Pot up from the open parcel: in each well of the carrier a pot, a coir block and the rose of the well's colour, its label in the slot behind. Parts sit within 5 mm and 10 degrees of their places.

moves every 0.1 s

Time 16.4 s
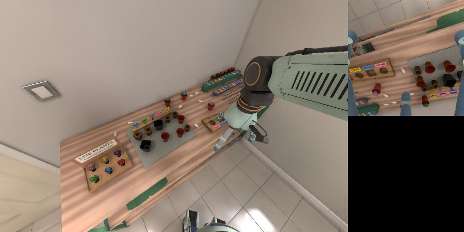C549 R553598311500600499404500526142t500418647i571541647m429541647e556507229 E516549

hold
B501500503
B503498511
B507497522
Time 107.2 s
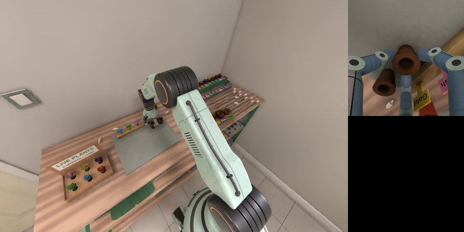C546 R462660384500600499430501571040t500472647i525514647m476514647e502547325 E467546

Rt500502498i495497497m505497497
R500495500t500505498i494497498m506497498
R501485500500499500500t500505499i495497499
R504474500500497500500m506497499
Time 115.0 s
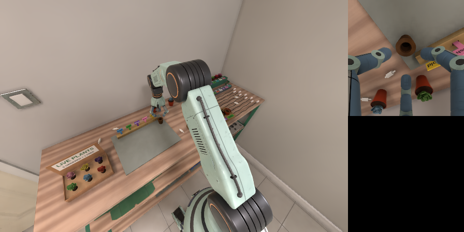C546 R475645395500600499410501543049t500467646i528516646m472517647e510543326 E467546

hold
hold
hold
R500509500t500497500i503502500m497501500
R500519500
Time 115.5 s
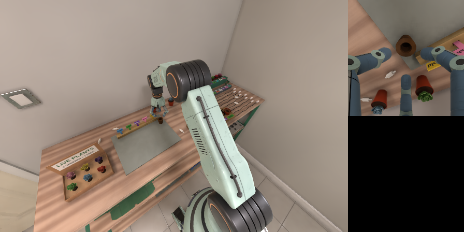C546 R475647395500600499410501544051t500467646i529517646m471517647e510543327 E467546

R500526500i502501500m498501500
R500527500
R500523500
R500517500
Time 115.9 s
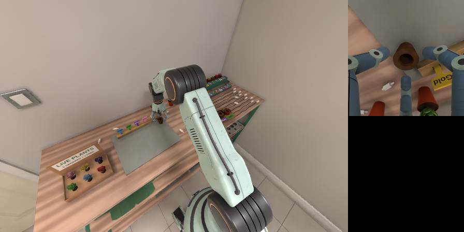C546 R476657395501600499410501544055t500465646i531518647m469518647e509548330 E467546

R500509501
R500503500
hold
hold
Rt500506500i495497500m505497500
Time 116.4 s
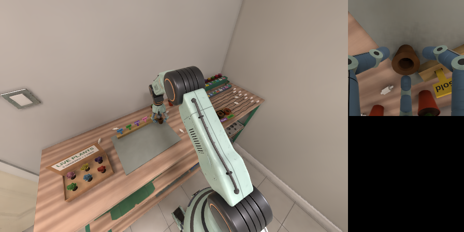C546 R476660395500600499410501544055t500465646i531518647m469518647e508549330 E467546

Rt500501500i498499500m502499500
Rt500505499i494496498m507496498
Rt500505500i496498500m505497500
Rt500504500
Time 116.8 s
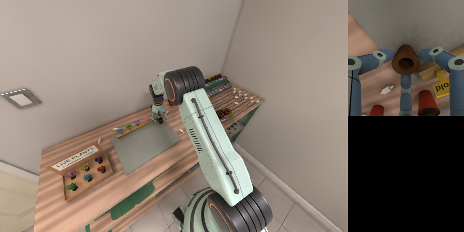C546 R476660395500600499410501544042t500471646i525515646m476514646e508549330 E467546

Rt500504501i498499501m503498501
Rt500504500i497498500m503499500
Rt500502499i497498499m504498498
R500498500t500504498i494496498m506496497
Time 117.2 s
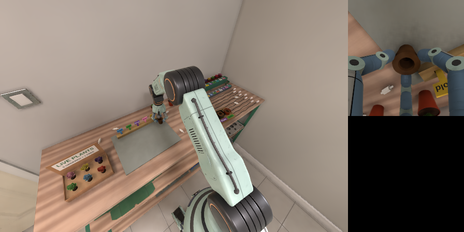C546 R476660395500600499410501544038t500473646i524514647m478513646e508549330 E467546

R500490500
R502479500t500505499i493497498m506496498
R507469498
R513462496
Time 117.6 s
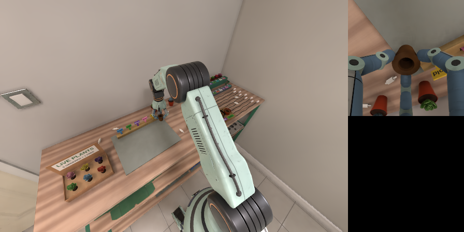C546 R477651395500600499410501543037t500473646i523513646m478513646e510544328 E467546

R525462493
R535467491
R544475489
R549483488
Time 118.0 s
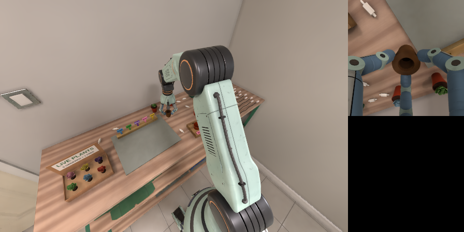C546 R494636391500600499410500544037t500473647i523514646m478513646e519533320 E467546

R550490488
R552495487
R552499487
R551500487
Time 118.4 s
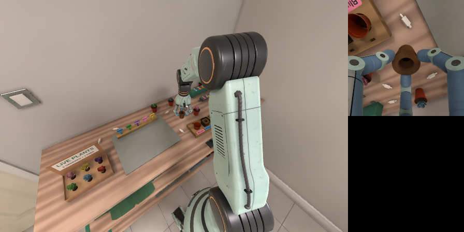C546 R514634386500600499410500543037t500473647i523514646m478513646e529525314 E467546

R551500488
R550501488
R544502489
R536504491
